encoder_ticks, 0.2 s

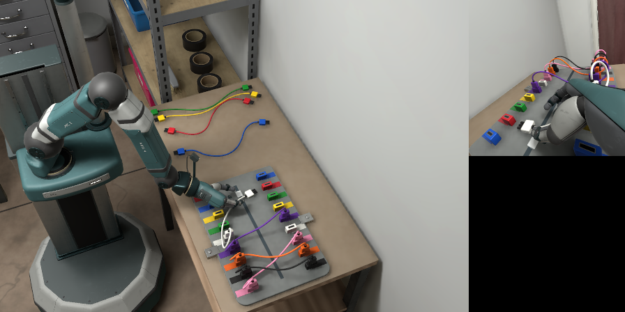R joints -57 40 126 -51 69, 341 509 51, -13 84 -53, 99 16 0, 24, tips 15 20 124, 15 75 125, 6 43 74. Torso joints 563. Base. Camera 1272 121 1434, -60 25 -76, 38 92 0
1394,2499,3484,1469,2839,24,15,20,124,15,75,125,6,43,74,563,0,0,2048

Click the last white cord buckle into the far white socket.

1395,2499,3485,1469,2838,24,15,20,124,15,74,125,6,43,75,563,0,0,2048
